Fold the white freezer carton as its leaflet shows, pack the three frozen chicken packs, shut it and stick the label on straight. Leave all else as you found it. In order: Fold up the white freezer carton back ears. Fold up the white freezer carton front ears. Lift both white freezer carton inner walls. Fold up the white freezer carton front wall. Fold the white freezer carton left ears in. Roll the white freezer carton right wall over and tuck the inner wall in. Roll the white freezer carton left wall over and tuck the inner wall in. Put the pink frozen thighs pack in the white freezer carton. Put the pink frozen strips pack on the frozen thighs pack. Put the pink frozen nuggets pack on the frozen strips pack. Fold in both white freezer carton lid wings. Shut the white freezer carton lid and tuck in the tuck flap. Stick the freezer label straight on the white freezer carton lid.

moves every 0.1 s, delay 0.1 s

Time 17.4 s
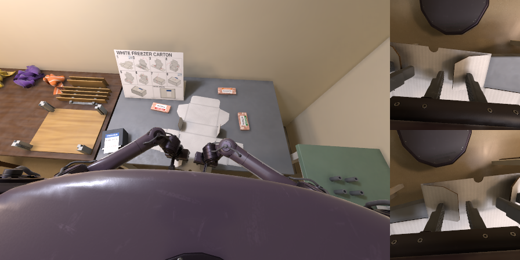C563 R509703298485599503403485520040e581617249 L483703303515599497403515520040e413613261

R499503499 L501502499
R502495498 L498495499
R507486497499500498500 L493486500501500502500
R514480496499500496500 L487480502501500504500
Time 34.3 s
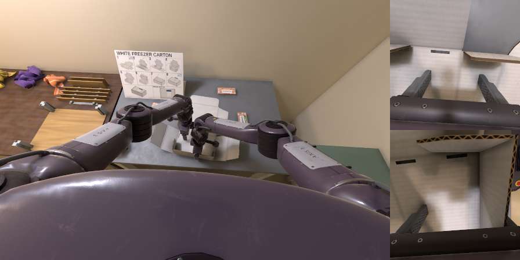C563 R506709322500600501479501402104e557596290 L488709350500600500520500598088e456594301

L500500497500500500500
L499490501500499500500
L492481517
L484478531
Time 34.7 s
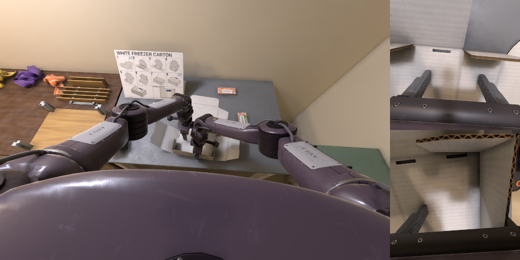C563 R506709321500600501479501402103e558596289 L488706350500600500519500598089e453593302

L483487526
L488493519
Re489500500 L490497513501500500500e517497498
L487501502500499500500e498495501
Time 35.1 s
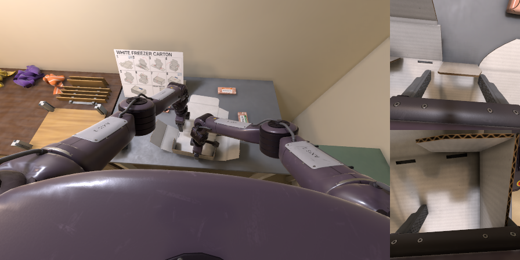C563 R506708321500600502479502402104e558596289 L482700361500600500519500598089e460588304

L484500495499500500500e478495505
L488499492
L495493491
L498491488
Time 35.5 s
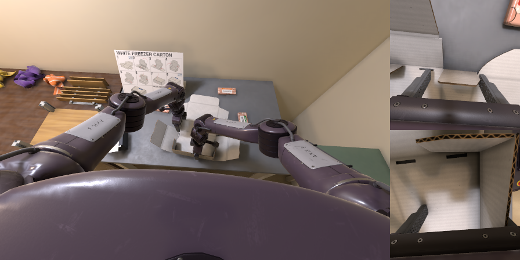C563 R506709321500600502479502402104e558596289 L478700360500600501519499598089e453587306

L498488486
L497488482
L495488478
L495489475
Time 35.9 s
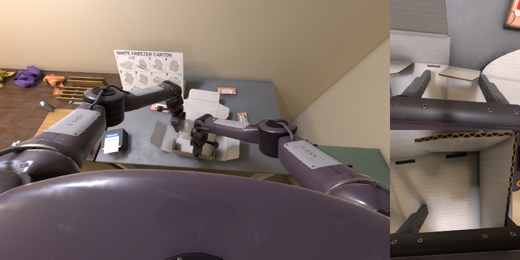C563 R505709321500600502479502402104e558596289 L477695356500600502519498598090e438584308

L495490473
L494494470
L494498470
L494502470
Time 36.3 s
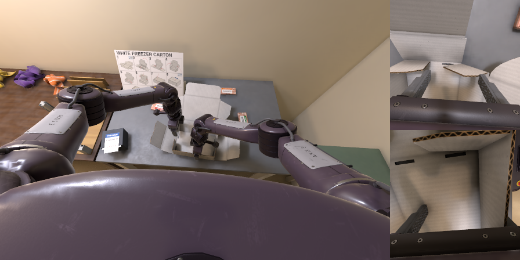C563 R506709321500600502479502402104e558596290 L475689347501600503519497598089e426581307

L494506471
L495510474
L496512477497501501479
L499513483
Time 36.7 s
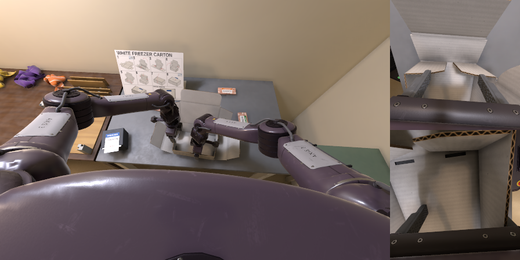C563 R506709322500600502479502402104e558596290 L473690337501600503519497598089e418582305

L503512490497500500500
L505512492
L506510496
hold
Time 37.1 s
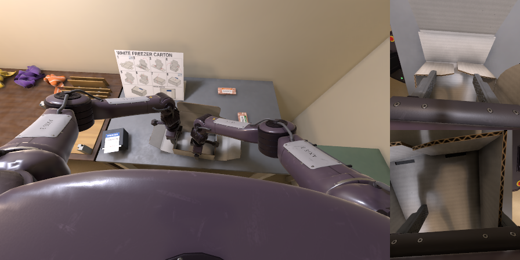C563 R506709322500600502479502402103e558596290 L474691334500600501519499598068e418583304

L503509497
L500509499
L499509499
hold
hold
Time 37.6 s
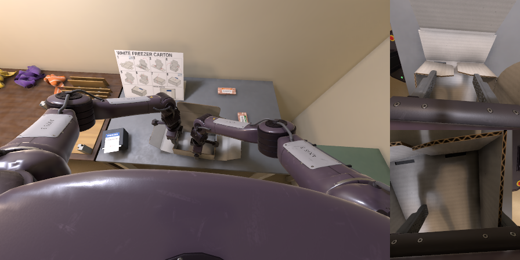C563 R506709322500600502479502402103e557596291 L474691334500600501519499598068e418583304

R502499498497497500506 L499509499
R502488499498496500500
R501466499499497500500
R502450497499500501460
